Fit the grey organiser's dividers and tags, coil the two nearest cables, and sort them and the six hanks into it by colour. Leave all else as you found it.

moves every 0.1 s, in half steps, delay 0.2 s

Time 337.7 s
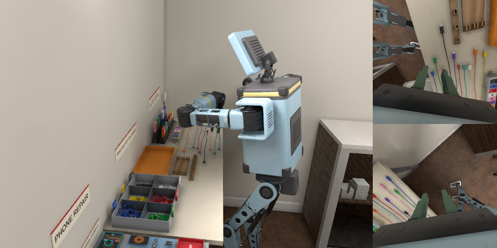C520 R612674800500600500587500451034e684611774 L551674688500600500413500550033e508628625

B500463555
B500463555
B499464554
B499466552
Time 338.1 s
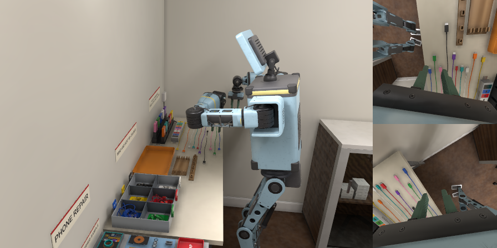C520 R593674812500600500594500467034e668611798 L552674691500600500406500535033e520628622

B500468549
B500471544
B499474538
B499478532
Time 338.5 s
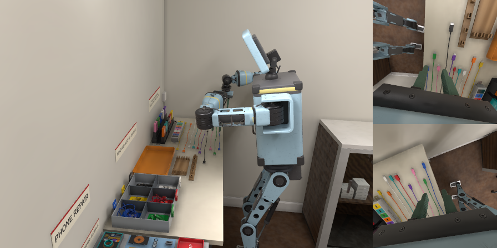C520 R576674819500600500598500481034e652611816 L553674693500600500402500521033e531628620

B499483526
B500488518
B500494510
hold
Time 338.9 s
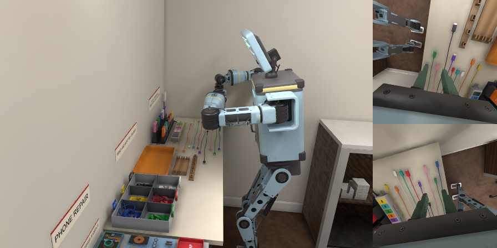C520 R566674822500600500599500489034e642611825 L553674695500600500401500513033e537628620

hold
hold
hold
hold
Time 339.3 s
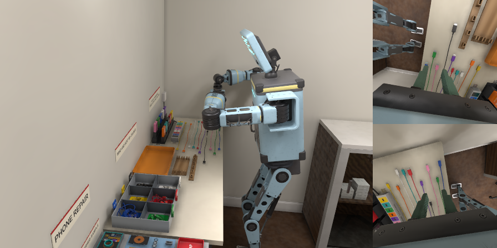C520 R565674821500600500599500489034e641611826 L553674694500600500401500512033e537628620

hold
hold
R503532500 L500532500
R507564501 L499564501501500501500
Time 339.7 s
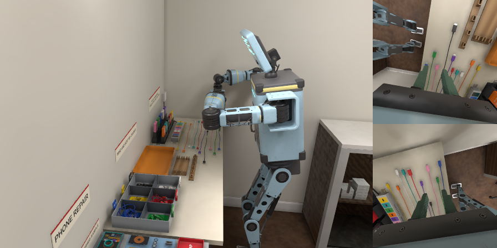C520 R565674822500600500599500489034e641611826 L553674695500600500401500512033e537628620

R507580501500502500500 L499580501
R506576503 L500576503500502500500
R506576503 L500576503
R507570501 L500570503
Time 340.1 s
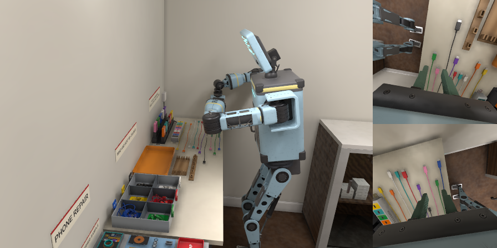C520 R566689822500600500599500488034e640612826 L553689695500600500401500513033e539636619

R506544500 L500546500
L500516500
R500500500
R500500500
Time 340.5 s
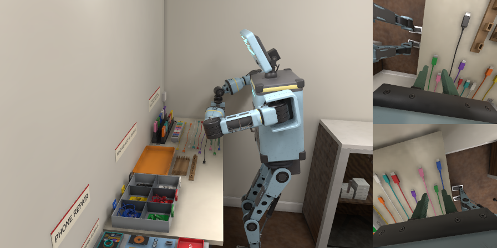C520 R567699822500600500599500488034e638614826 L553699695500600500401500513033e540641619

hold
hold
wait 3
R501528496501500499491 L501530499500500500494
R502554491501500499487 L501558496
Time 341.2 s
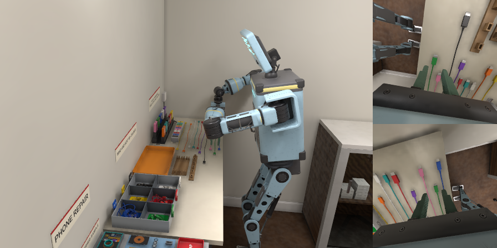C520 R567699822500600500599500488034e638614826 L553699695500600500401500513033e540641619

R502564491 L503564494501500499497
R501552496 L501552496
R501544499 L501546499
R501536499 L501536501
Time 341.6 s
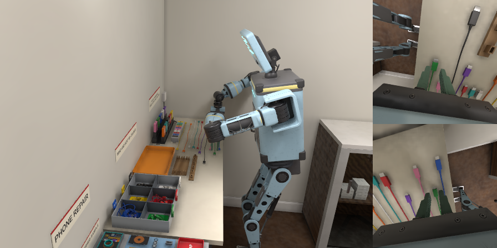C520 R567710821500600500599500488021e634619826 L553711694500600500401500513024e542647618

R500520500 L501520501
hold
L500504500
hold
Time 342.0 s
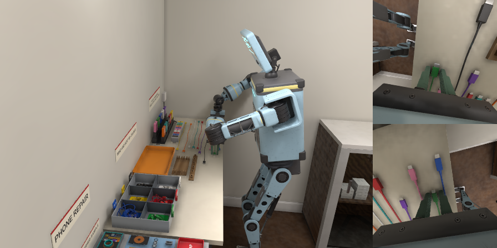C520 R567714821500600500599500488021e633621826 L553715695500600501401500513024e544649619

R500506500500500500479 L500504500500500500476
hold
hold
hold
hold
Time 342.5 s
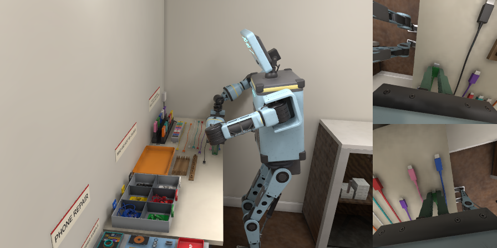C520 R567714821500600500599500488011e633621826 L554715695501600501401501513015e544649619

hold
R499480501 L497478500500500503500
R499454501 L494452500
R497436503501498501500 L497434500499500501500
R500442500 L501440499
R500464500 L500464500
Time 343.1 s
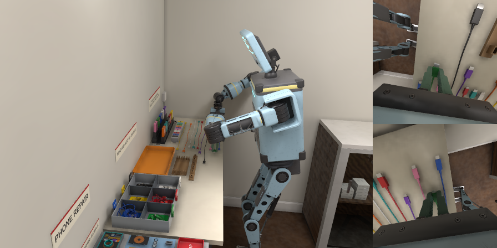C520 R567707821500600501599500489011e636617826 L553707695499600501401499513015e542645618

R500488500
L500500500
L500500500
hold
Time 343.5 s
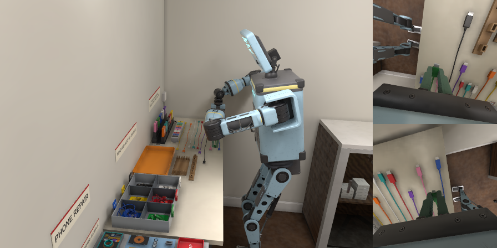C520 R567702821500600501599500489011e637615826 L553702695499600500401499513015e541643619

hold
R495500455 L495500455
R490500410 L488500409
R487498386500500500500 L484500386501502499500
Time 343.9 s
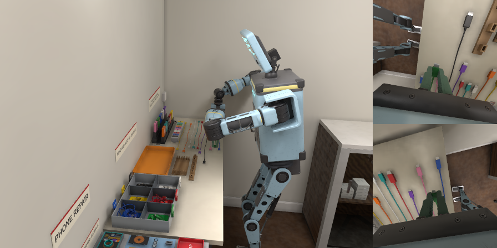C520 R567702818500600500599500489011e637616826 L553702691499600500401499513015e541642615

R487498386 L487502386
R487500392497502500500 L489502390
R489502393 L487500392
R489500390e443546489 L486500390
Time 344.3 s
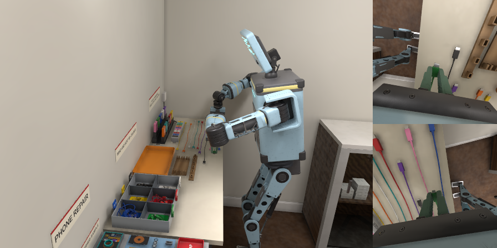C520 R564702794500600500599500489011e630623826 L550702667500600501401500514015e545640590

R487500389e434550484 L486500390
R486498390e427552477 L487500389
R489500390 L487500389
R489500390499502499500 L486500390
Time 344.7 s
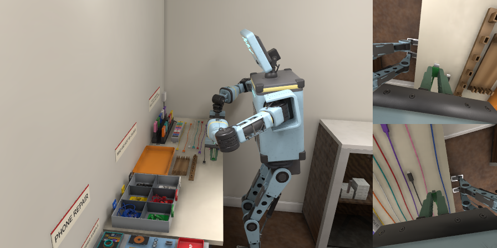C520 R561702770500600500599500488011e616633823 L546702644500600501401500514015e556635568

R489500390 L487500392499500499500
R489500390 L487500389
R490500391 L486500390
R490500391 L486500390
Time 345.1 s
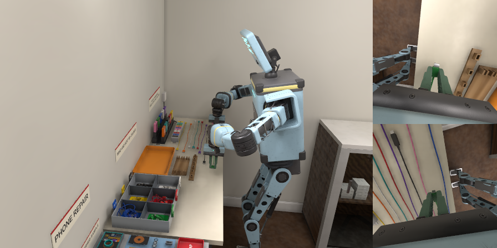C520 R559701747500600500599500487011e598646813 L543702620500600500401500514015e572629551

R489500393 L487502392
R489508401 L489510401
R491520417500502500500 L490520416
R495534449 L493534448
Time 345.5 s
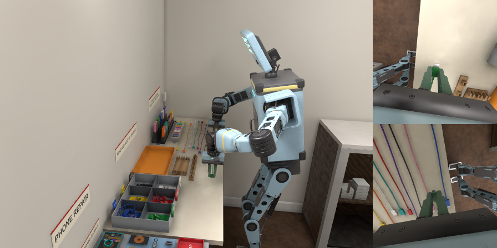C520 R556702724500600500599500487011e582656796 L541703598500600501401500514015e587624541

R498544482500500500500 L498544482e496502502
R500548500 L501546499
R501544501500500500510 L499540501500500500510
R501526501500500500509 L500528500500502500509
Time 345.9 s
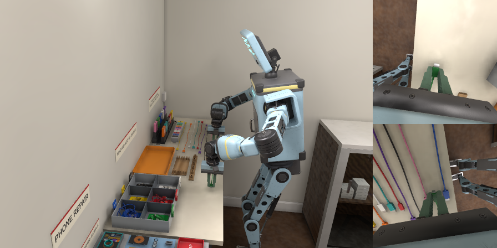C520 R555711717501600500599499487011e580661789 L540711591500600500401500514015e589625540

hold
R499500501
hold
hold
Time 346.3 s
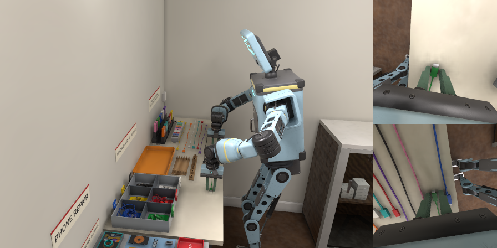C520 R555714717501600500599499487020e581662789 L540715591500600500401500515024e588626541

hold
R500464500 L501464501500498500500
R500430503500500503500 L503430503
R498418514 L499418516
R498432536500500500503 L498430536
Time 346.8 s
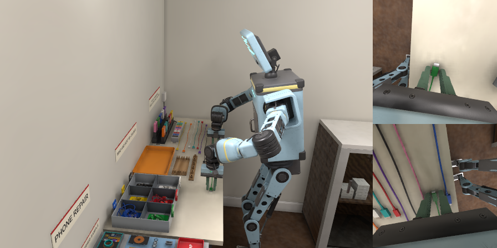C520 R555709718500600500599500487020e580660790 L540710591500600500401500514024e590624540

R494460567 L492456568
R492488592 L488486594500498500503
R491502605 L487500607
R490502607 L487502607e412516556
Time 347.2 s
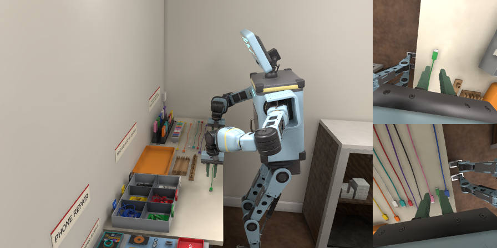C520 R555697728499600500599501487023e585652801 L539698601500600500401500514026e582624543

R491502605 L488502605
R490502604500502500503 L488500605
R493502604 L488502605
R491502605 L487500604500500500503
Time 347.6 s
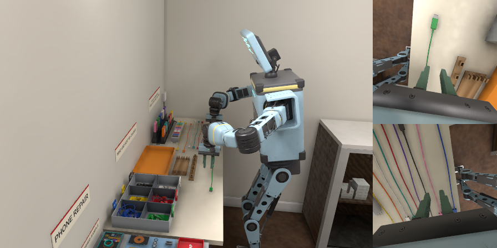C520 R553697750499600500599501487024e600643814 L536698624500600500401500513027e564628557

R491502605 L488500605
R491502605500500500503 L488502605e441512589
R491502605 L488502605e445510593
R491502605 L488500605e453510595
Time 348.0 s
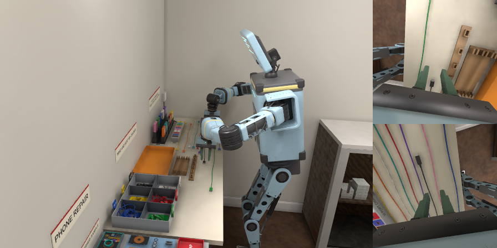C520 R551698773500600500599500486029e612635821 L534698647500600500401500513030e550632575

R493504604 L488502605e461512597
R491500605503500500500 L487500607501500501503
R491502605 L488500605
R491502602500502500504 L490502604
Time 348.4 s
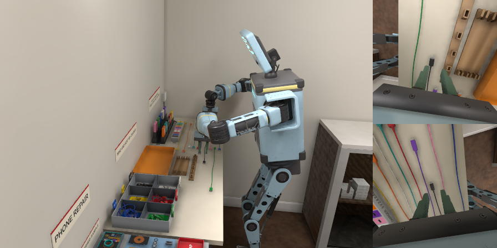C520 R549698795500600499599500486029e620629824 L531698670500600500401500513030e541634597

R493502604 L488500605
R494502597 L490500598
R496502561 L493500561
hold
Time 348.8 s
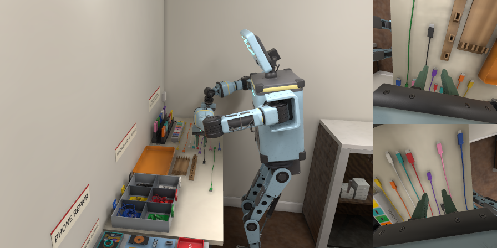C520 R548699818500600499599500485033e622627825 L529699692500600500401500513033e539636619

hold
R500498497
L500500500
hold
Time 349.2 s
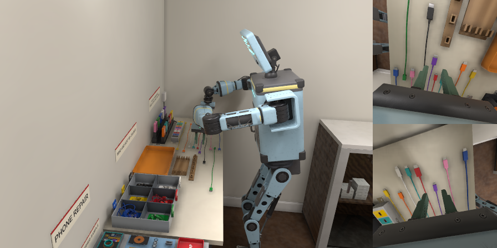C520 R547699823500600500599500485033e622627825 L529699697500600500401500513033e539636621

hold
hold
hold
hold
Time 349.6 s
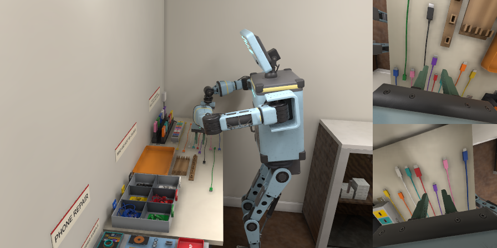C520 R547699823500600500599500485033e622627825 L529699697500600500401500513033e539636621

R500528497501500499491 L501530499500502500494
R500554494503500500487 L501558499500502500491
R501562493 L503564500500502500500
R498550496500500500500 L501552499500502500500
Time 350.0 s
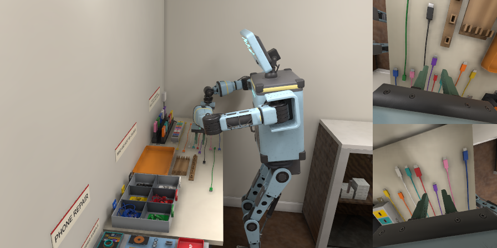C520 R547703822500600500599500485025e621629824 L529703697500600500401500514024e540639621

R500544497e486512495 L503544500
R500536500 L500536500
R499518501 L500520500
L500508500
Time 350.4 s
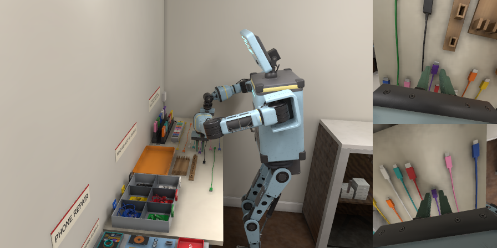C520 R547713822500600500599500485020e619632823 L529714697500600500401500515024e541644623

hold
hold
R501504499500500500480 L500502500500500500476
hold
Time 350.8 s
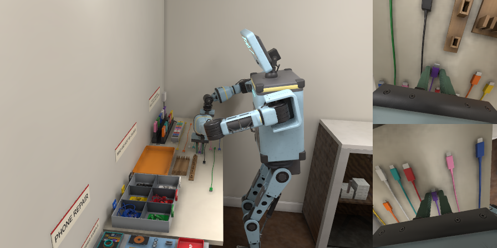C520 R547714822500600501599500485020e619632823 L529715697500600500401500515024e542644623

hold
hold
hold
hold
R497480500 L497476500
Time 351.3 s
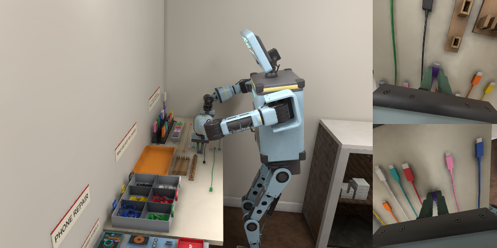C520 R547714822500600501599500485011e619632823 L530715697501600500401500515015e542644623

R497454500 L496450502
R497436500499500501500 L496432502
R501440499 L501440501
R500464500 L501464501
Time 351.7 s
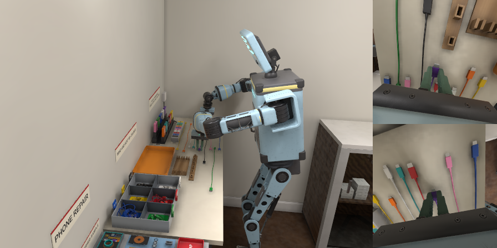C520 R547706822500600500599500485011e620629824 L529707697500600500401500515015e540640622

R499488501 L500488500
hold
R500500500
R501500493 L500500492
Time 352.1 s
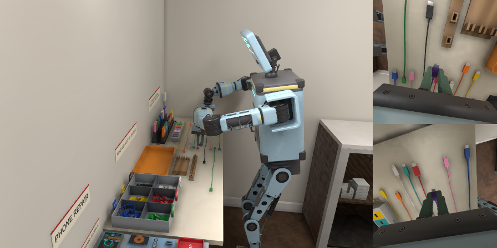C520 R547702822500600500599500485011e621628825 L529702697500600500401500515015e539637621

R499500456 L500500455
R495500412 L501502412499500501500
R494498390501498499500 L500502390
R496498388 L500502387500498500500
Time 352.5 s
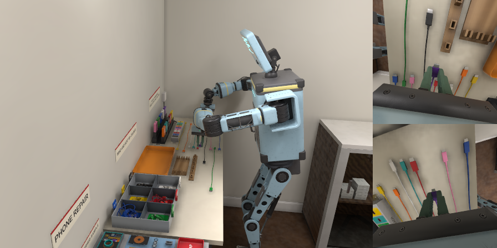C520 R547702813500600500599500485011e620629824 L529702688499600500401499515015e539637612

R497500390 L500500390
R497502393 L501500391
R496500391 L501500391
R496500391e449528479 L501502391
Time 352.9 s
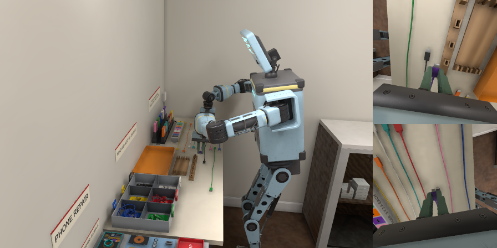C520 R546702789500600501599500486011e613634822 L529702664499600500401499514015e544635589

R496500391 L501502391499498499500
R496498391499498501500 L501500391e552478412
R497498390 L500500390500498500500e559476416
R496500391 L500500390e564478420
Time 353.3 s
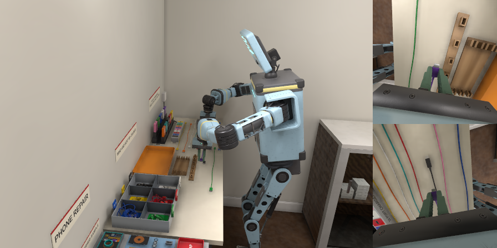C520 R545702765500600501599500487011e602641816 L529702640499600500401499513015e554632569

R496502391499500499500 L501502391
R497500390 L500500390
R496498391 L501498391499498499500
R497500393500498500500 L501500391
